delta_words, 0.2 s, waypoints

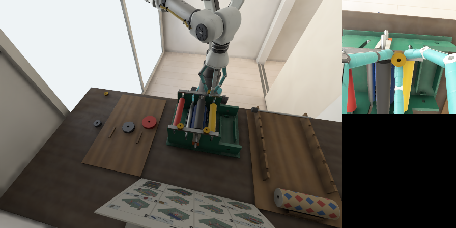R 162 496 530, 0 100 0, 78 0 -62, 20, tips 0 -17 198, 14 8 199, -14 8 199. Base. Camera 644, -3 77 63, 100 4 0

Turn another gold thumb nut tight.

R left 1 up 1 tipaway 0 close 15t500506498i491495496m509493496 B500500500
